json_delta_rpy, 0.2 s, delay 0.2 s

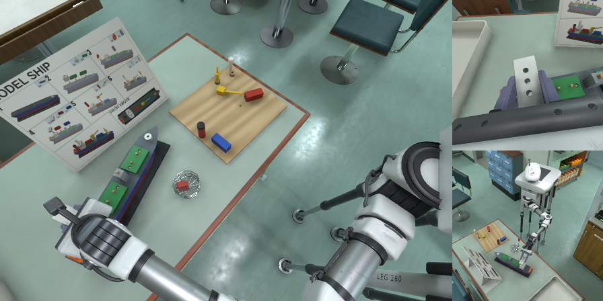R 911 329 1051, 76 2 -65, 2 -100 0, 38. Base. Camera 556 268 1625, 13 -40 -91, -92 -38 3

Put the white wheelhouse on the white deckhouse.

{"arm": {"position": {"x": -0.2, "y": -0.4, "z": -8.1}, "grip": 0.24}}
